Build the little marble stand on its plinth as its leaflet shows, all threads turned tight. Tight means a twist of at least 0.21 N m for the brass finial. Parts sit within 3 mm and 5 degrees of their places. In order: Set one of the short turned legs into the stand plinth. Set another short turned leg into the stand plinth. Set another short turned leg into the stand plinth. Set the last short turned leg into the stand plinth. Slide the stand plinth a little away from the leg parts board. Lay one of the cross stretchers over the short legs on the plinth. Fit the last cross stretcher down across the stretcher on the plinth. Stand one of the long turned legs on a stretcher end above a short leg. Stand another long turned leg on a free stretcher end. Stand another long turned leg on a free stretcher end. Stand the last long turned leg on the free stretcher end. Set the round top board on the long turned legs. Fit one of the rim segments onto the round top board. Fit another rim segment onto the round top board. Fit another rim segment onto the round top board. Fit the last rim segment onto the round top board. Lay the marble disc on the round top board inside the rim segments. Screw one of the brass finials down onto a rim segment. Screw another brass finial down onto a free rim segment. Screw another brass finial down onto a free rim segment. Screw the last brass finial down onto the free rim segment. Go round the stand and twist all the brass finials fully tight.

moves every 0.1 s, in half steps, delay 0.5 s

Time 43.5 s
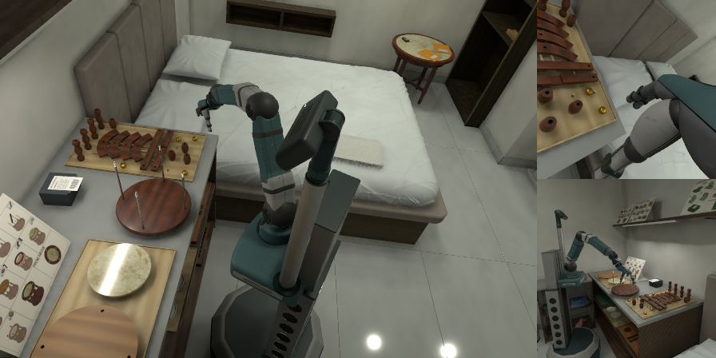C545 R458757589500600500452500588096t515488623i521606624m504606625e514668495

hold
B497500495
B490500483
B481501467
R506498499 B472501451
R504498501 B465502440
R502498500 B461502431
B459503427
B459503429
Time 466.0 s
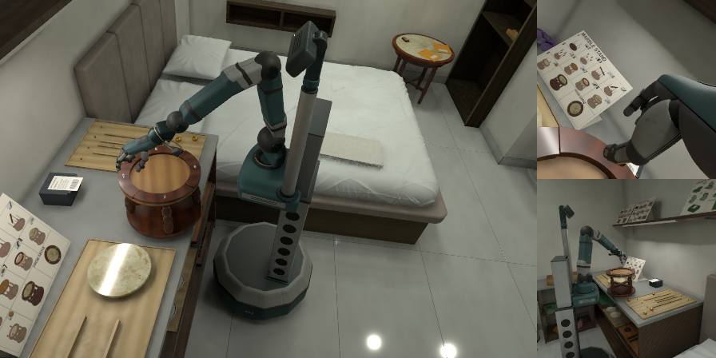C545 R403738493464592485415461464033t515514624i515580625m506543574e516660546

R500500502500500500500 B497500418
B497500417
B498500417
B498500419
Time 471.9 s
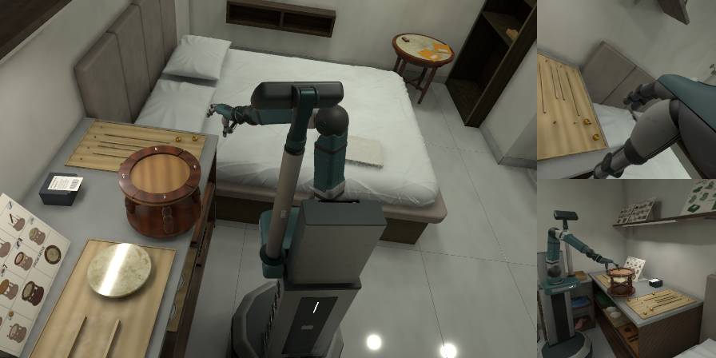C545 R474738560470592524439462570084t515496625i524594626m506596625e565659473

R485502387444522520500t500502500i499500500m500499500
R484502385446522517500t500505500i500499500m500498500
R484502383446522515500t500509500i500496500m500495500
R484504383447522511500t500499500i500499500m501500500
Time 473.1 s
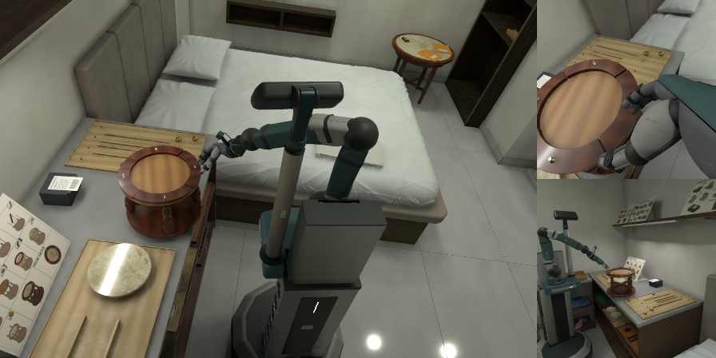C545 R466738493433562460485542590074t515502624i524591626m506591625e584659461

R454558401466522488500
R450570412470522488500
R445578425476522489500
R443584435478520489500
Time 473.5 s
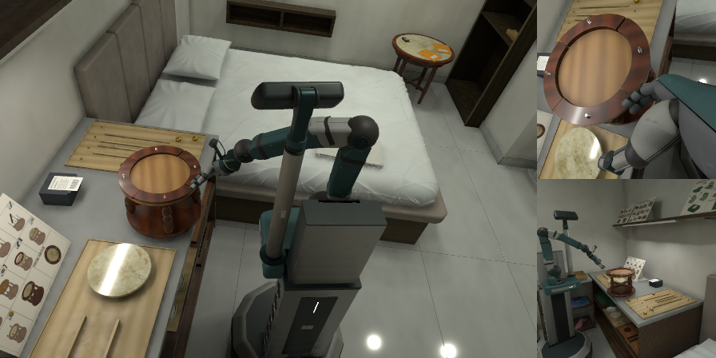C545 R460741467427549453503572570075t515502624i524592626m506592625e580659464

R442588441483520490500
R442590443483522490500
R442588445485522490500
R442586447485522490500
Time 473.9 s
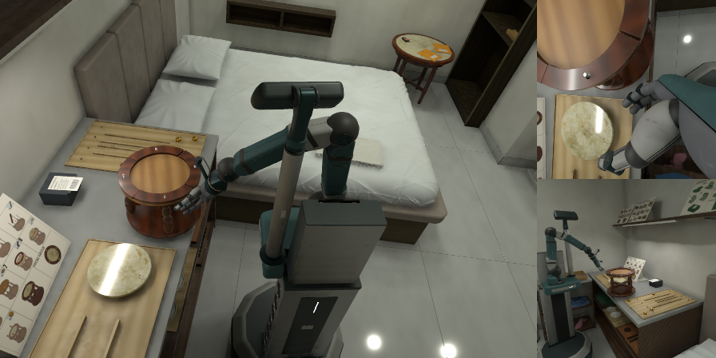C545 R452752452423545455518583553075t515502624i524592626m506592625e561660463

R449576452487520492500
R458564461489518493500
R472544474493512495500
R481528482495508497500
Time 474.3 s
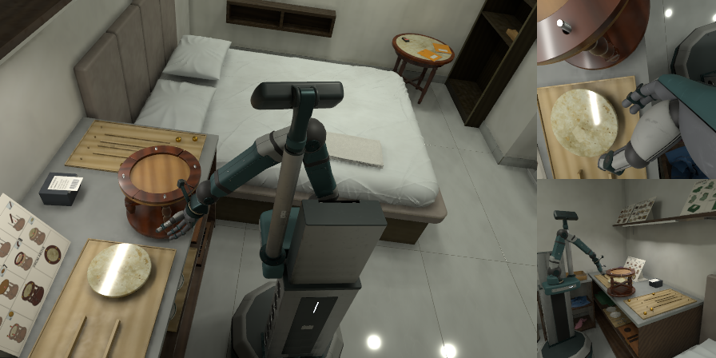C545 R440770441420546462532587538075t515502624i524592626m506592625e538667458

R491512491
hold
hold
hold
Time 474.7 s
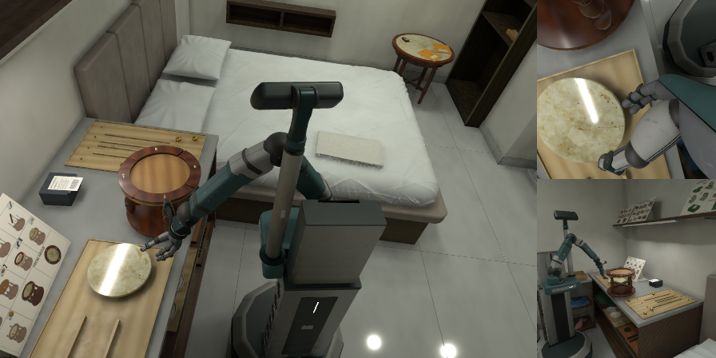C545 R430785432418548469542587525075t515502624i524592626m506592625e524676452

R500510500
R500524500
R500542500
R500556500
R498558500
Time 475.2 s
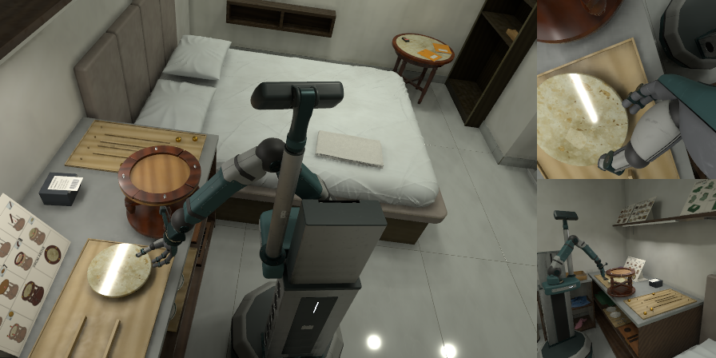C545 R428788431418549470543587523075t515502624i524592626m506592625e523677452

R494550501
R484530500
R474512500
R472500500500502500500
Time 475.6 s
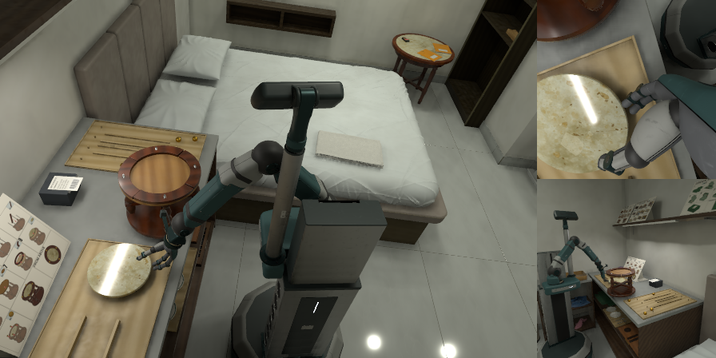C545 R428796431418549470543587523075t515502624i524592626m506592625e518681451

R478500501
R488500500m500501500
hold
hold
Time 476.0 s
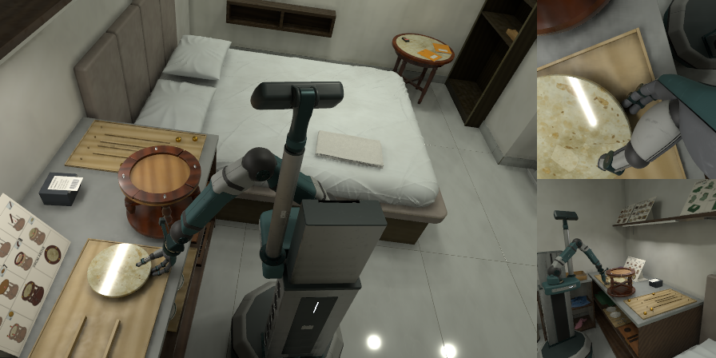C545 R424803431418549471544587523075t515502624i524592626m506591625e513686450

R500492500t500503500m500499500
R500482500500500502500t500508501i500497501m500497500
R500470502499500504500t500517500i500491500m500492499
R501460504t500519500i499488501m500491499
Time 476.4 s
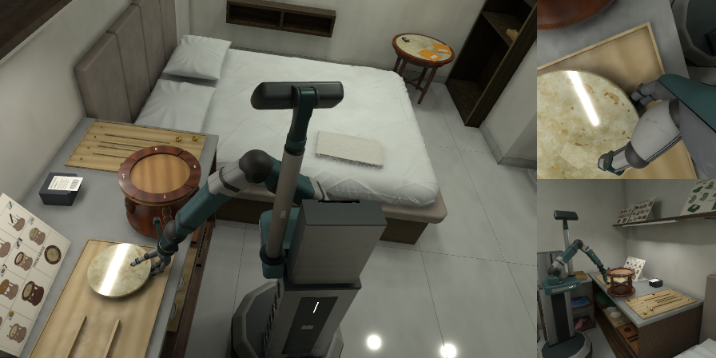C545 R422803431418549471544587523075t515502624i524593625m506591625e512687450

R493450505501500496500t501523498i499485501m500488499
R484446504502500488500t501516498
R476442503504502483500t501511498i500491500m500493499
R472442502504502483500t501507498i500493500m500495499
R468444500504502485500t501516494i499481497m500484497
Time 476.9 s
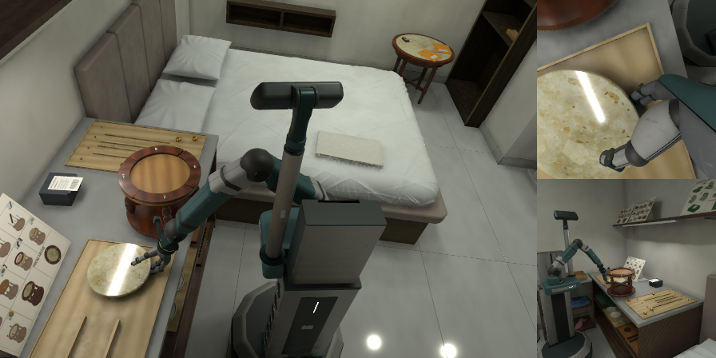C545 R422797431417547471542588522057t515516624i524589625m506587625e514684450

R464446501502500488500t501516494i499480496m500483496
R462448499503500490500t501514495i499480496m500483496
R460452499503502490500t500507498i500486497m499488498
R458454500503502490500t497478507i501499501m500503503
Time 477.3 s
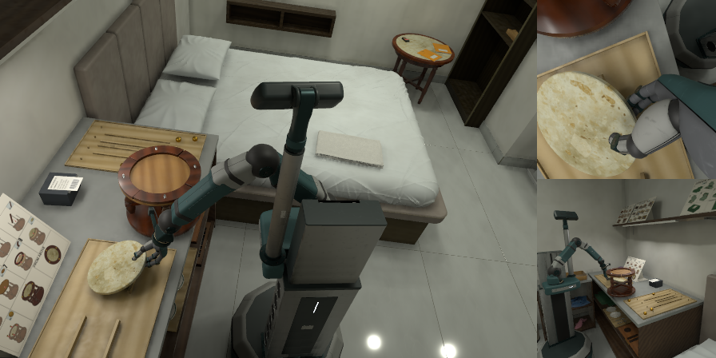C545 R418788431421555473550583523035t516531623i523583626m506580625e516683451

R458462500503502492500t497474507m500505504
R462490499501500494500t497473505m501507503
R464520501t499491501
R464538501500500500500t500502500m500500499
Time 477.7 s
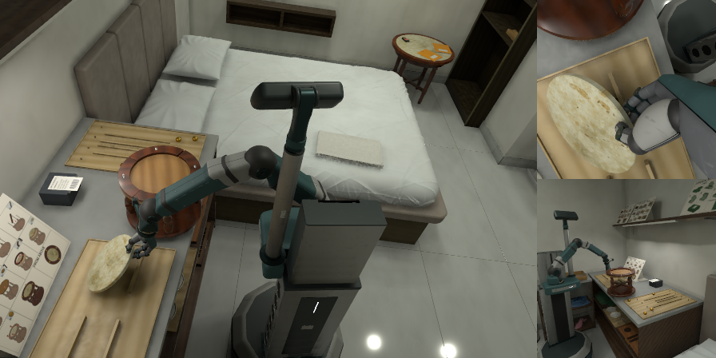C545 R410777431427563475558577525008t518544618i523569624m506565622e512686451

R467540498i500496500
R473532498t501504500i500495500
R482524498i500494499m500499500
R490514499500502502500i500493499
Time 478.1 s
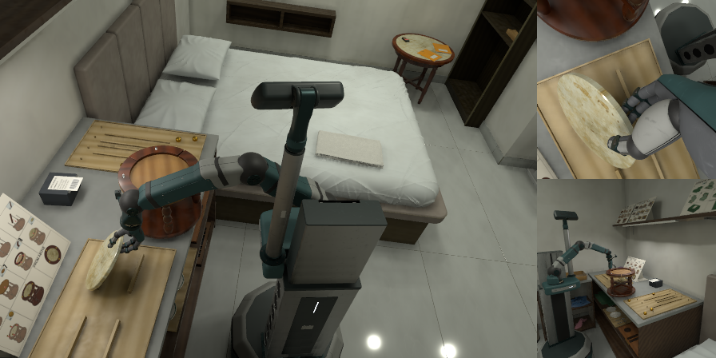C545 R402774431430568476563574525038t514518625i524572626m507571626e506695450

hold
R500498500500500502500i499492499m500498500
Rt500506500i499493499m500499500
Ri499495499
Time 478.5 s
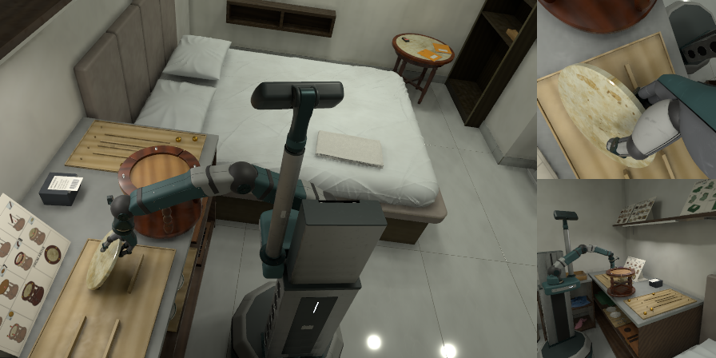C545 R397780431430568476563573525033t515524625i524573626m506570625e501702450

Rt500506500i499496499
Rt500505500
Rt500505500i499496499
Rt500505499
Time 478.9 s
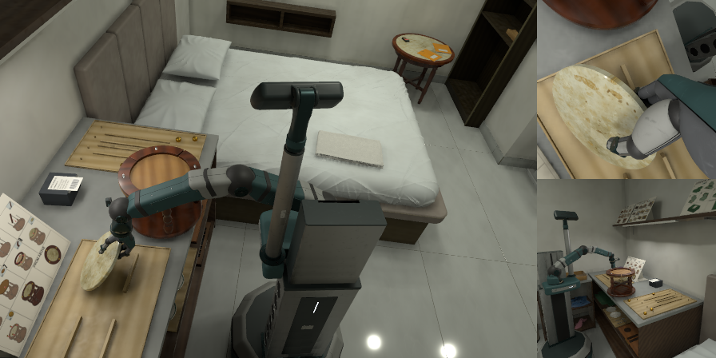C545 R396782431430567477563574525032t515524625i525572626m507570626e501703450

Rt500505499
Rt500505500i500496499
Rt500503500
Rt500503500i500496499
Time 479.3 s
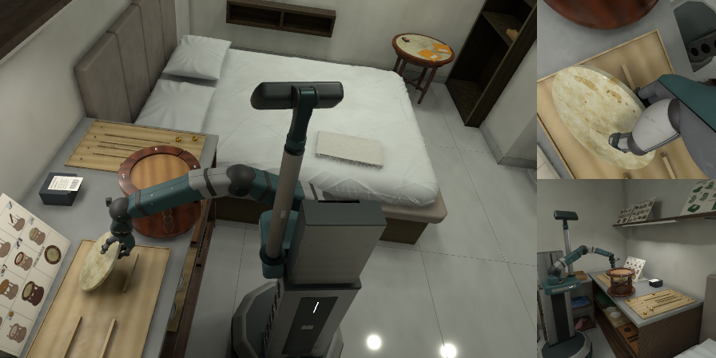C545 R396782431430567477562574525026t515531625i524574626m507571626e501703450

Rt500504500i500497499
hold
Ri499498499m500498499
Rt499500500m500497499
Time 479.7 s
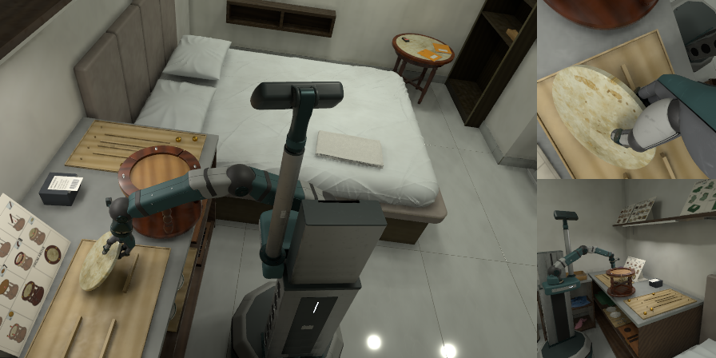C545 R396782431430567477562574525021t516538624i524574626m507572626e501703450

Rt500506497i499494499m500494498
Rt501516493i499488498m499488496
Rt503524488i498483497m499484494
Rt503521489i498484496m499485494
Rt502518490
hold
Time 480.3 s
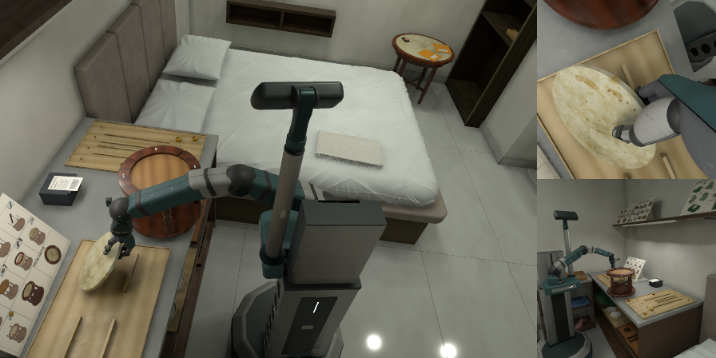C545 R396782431430567477562574525018t515541624i524576626m507573626e501703450

hold
hold
hold
hold
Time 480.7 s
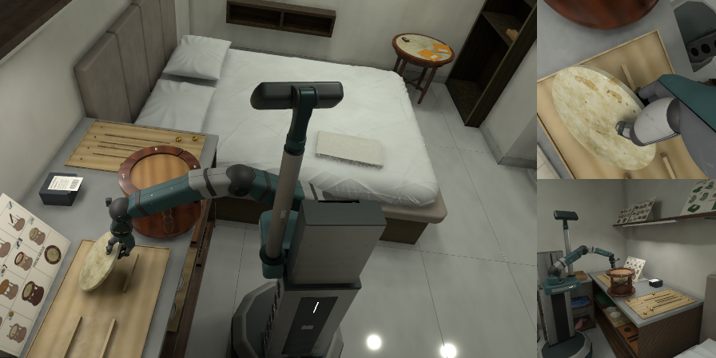C545 R396782431430567477562574525007t516549621i523572625m506569625e501703450

R502492500
hold
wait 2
R504492499499500504500
R506492501499500508500
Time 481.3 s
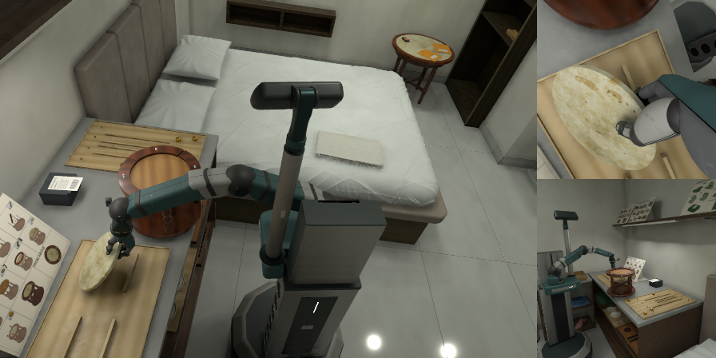C545 R396782431430567477563574525007t516549621i523572625m506569625e501703450

R508492501496500515500
R510490501495500523500
R512486500494500531500
R516482502493498535500
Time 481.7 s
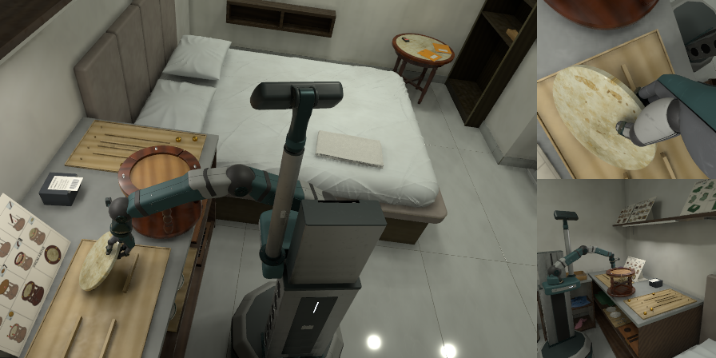C545 R396781431429566477562575525007t516549621i523572625m506569625e501702450

R518478502493498537500
R520468501493500537500t500521489i500486497m500488496
R520450501492500533500
R519430504496500527500
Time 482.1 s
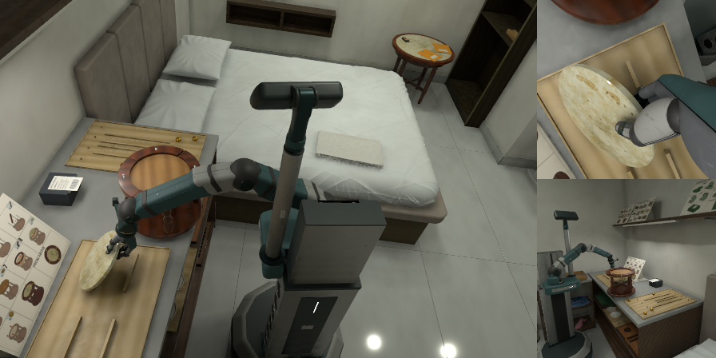C545 R397780431420554475550584522008t517547622i523572625m506569625e506694451

R514414502498498516500
R508406501499500510500t498521489
R504400501499500506500
R502400502
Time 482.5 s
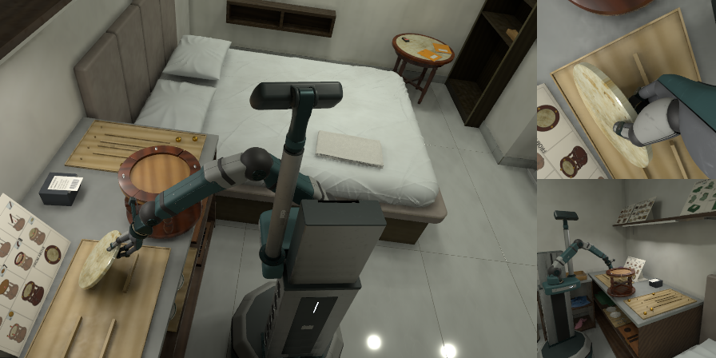C545 R400774431410532472528594518010t518546622i523573625m506569624e514684452

R500398502
R500400500t497521488
R500400500
R502400502
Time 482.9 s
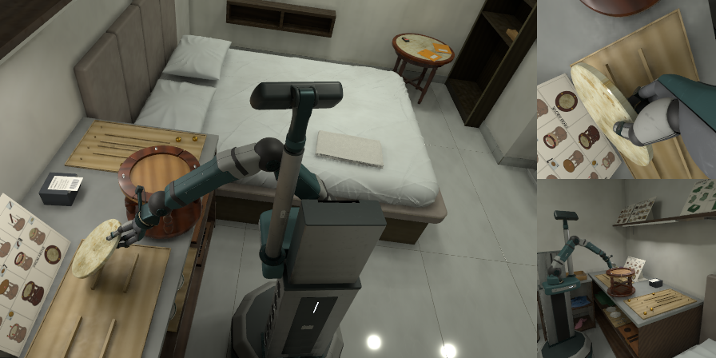C545 R402757430408526472522596516010t518546622i524573625m506569625e523676454

R502398502
R500400502
R500408502
R500418502
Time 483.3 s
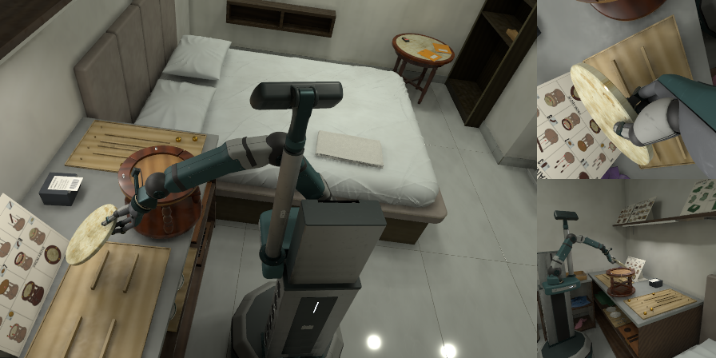C545 R402737430408527471523596516010t518546622i524573625m506570625e528672455

R502438502
R502458502
hold
R500490502t497521488i499486497
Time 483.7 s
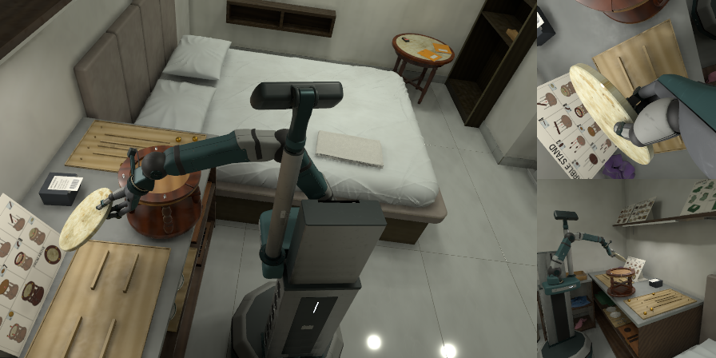C545 R402718430408527471523596516010t517546622i524573625m506570625e531670455

hold
hold
R508494511
R513494522501502506500
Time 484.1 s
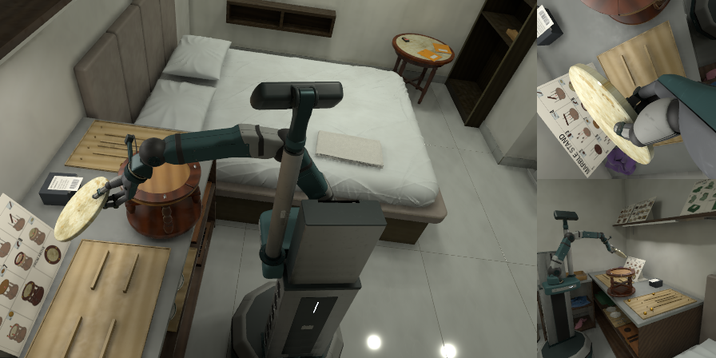C545 R402709430408527471523596516010t517546622i524573625m506570625e532670455

R522494541501504506500
R532494560501508504500
R543496579499512506500
R549496592499514506500t496521488
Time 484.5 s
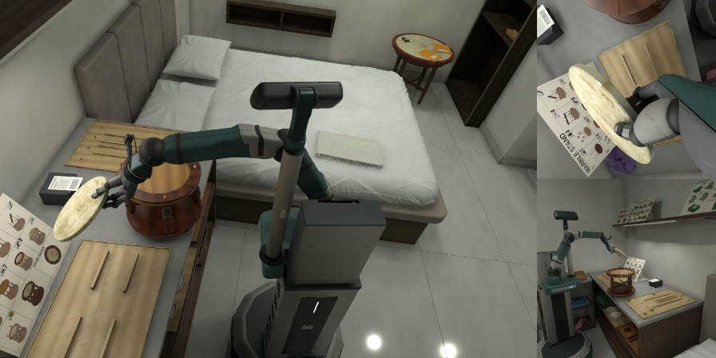C545 R402709430408526471522596516010t517546622i524573625m506570625e532670455

R552496598501516506500
R552498600501516504500
R552498600501518504500
R552498602501518506500
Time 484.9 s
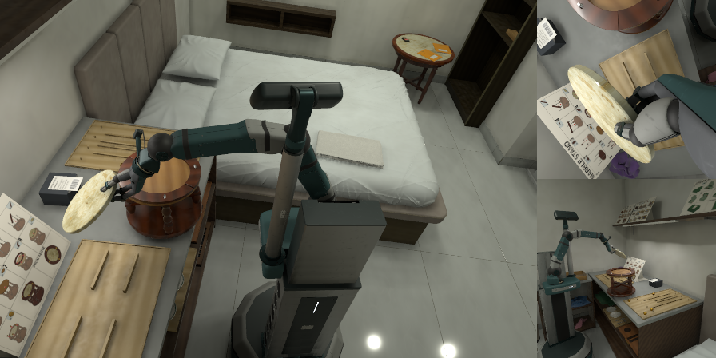C545 R409710443406525478522596515010t517546622i524573625m506570625e539666459

R552498602501520506500
R552498602501520504500
R552498602501520504500
R550498600501520506500
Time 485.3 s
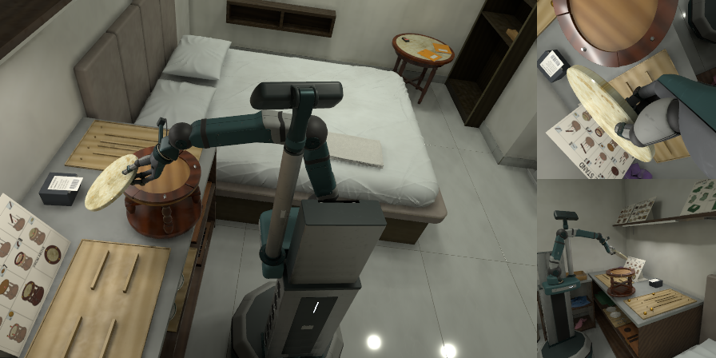C545 R418710461404524488523597513010t516546622i524573625m506571625e551662464

R549498596501520506500
R544504589501518504500
R533522564501514504500
R520538540501508504500
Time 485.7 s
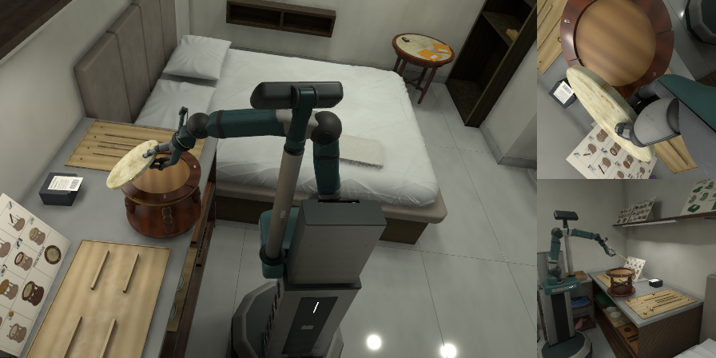C545 R428711482403523501523597509010t515546622i524573625m506571625e560660466

R511536521503504504500
R505524509
R505508503
hold
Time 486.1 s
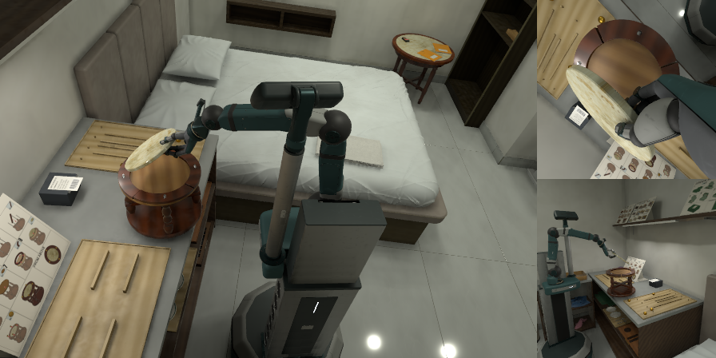C545 R436714498403522513523597506010t515546622i524573625m506571625e565659467

hold
hold
hold
R503496504503500506500
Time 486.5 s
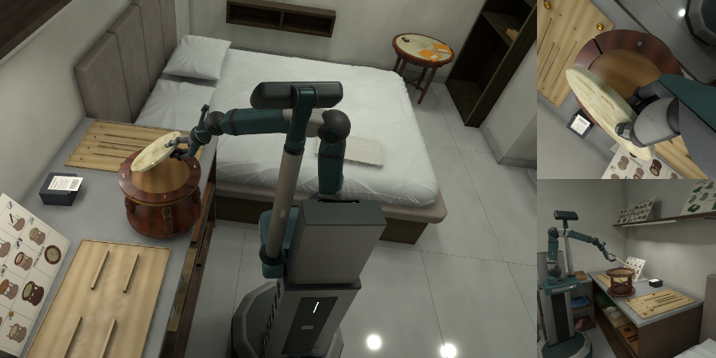C545 R437720501404523515524597506011t515546622i524573625m506571625e564659467

hold
R505496503
hold
hold
hold
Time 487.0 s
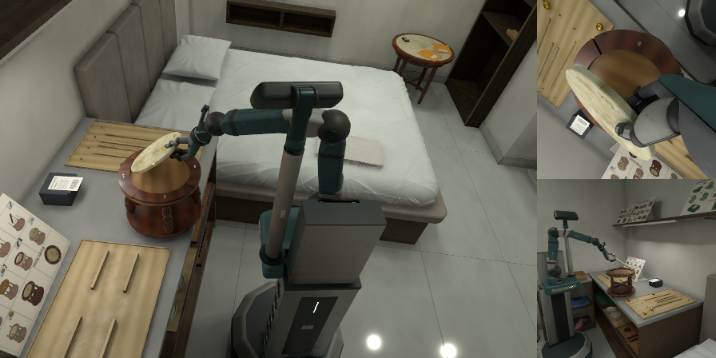C545 R437720501404522515523597506010t515546622i524573625m506571625e564659467

R502504502
R502516502503500506500
R502532502
R502536502503500506500
R502532502
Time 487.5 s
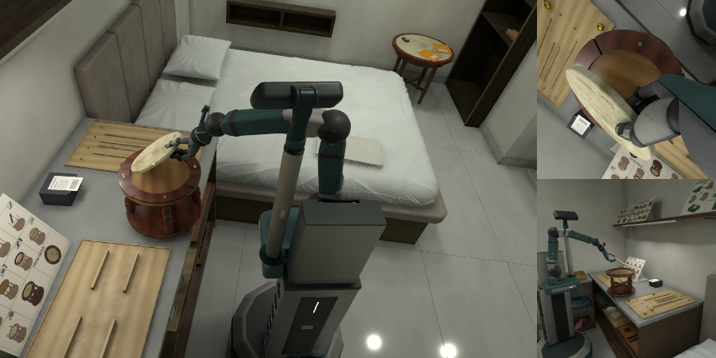C545 R437720501404522515523597507010t515546622i524573625m506571625e564659467

R502520502
R504512501
R504512501500500500500t499516492i499489498m501489498
R502508502t499506497i500496499m500496499
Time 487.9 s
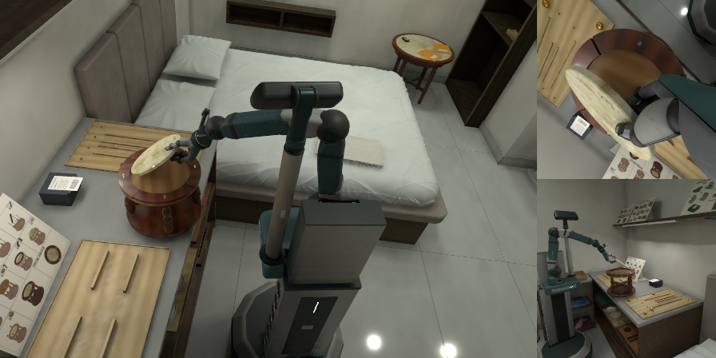C545 R437726501403521515522597507010t515547622i524573625m506571625e562659467

Rt500499500i500501500m500501500
Rt500496500i500503500m499504500
Rt500494501i500503500m500504500
R501500504500500502500
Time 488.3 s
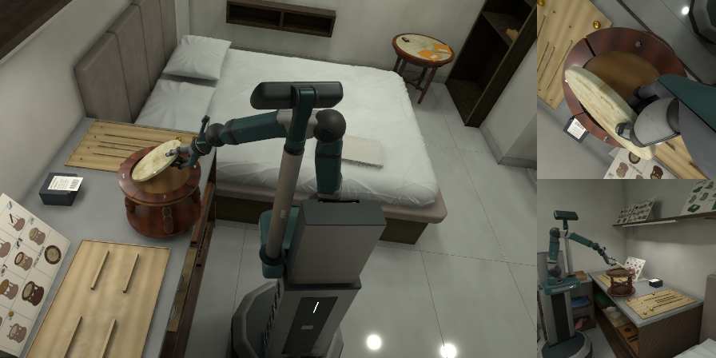C545 R437731501403521515522597507010t515547622i524573625m506571625e561660468

hold
Rt500499500i500496500
Ri500495500m500497499
Ri500494500m500496499
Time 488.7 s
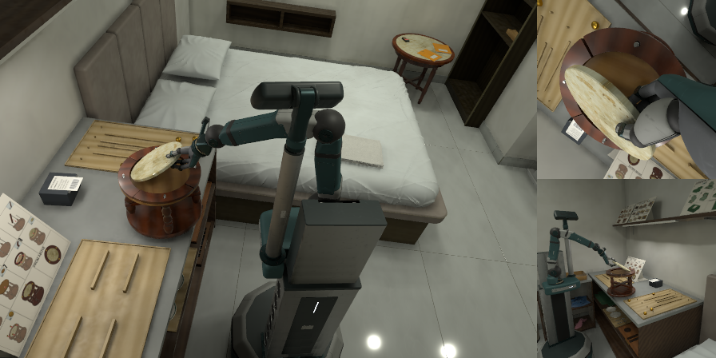C545 R437732501403521515522597507017t515545622i524579625m506576625e560660468

Ri500493500
R502498500i500493499m499495499
R508494497i500492499m499495499
R516486496m499495499
R525478493i499492499m500495499
R531472490i499492499m500495499
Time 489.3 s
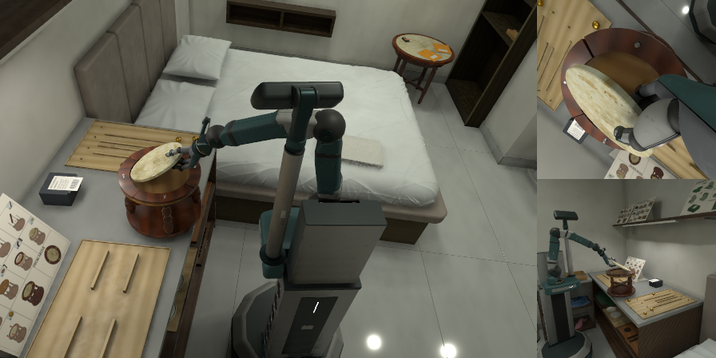C545 R437732501403520515522597507024t515541622i524581626m506579625e560660468

R529476490i499492499
R521484491t500487501i499498499m501501499
R511494494500498498500t500481502i499500500m501503500
R508506497499498494500t500482502i499501500m502505500
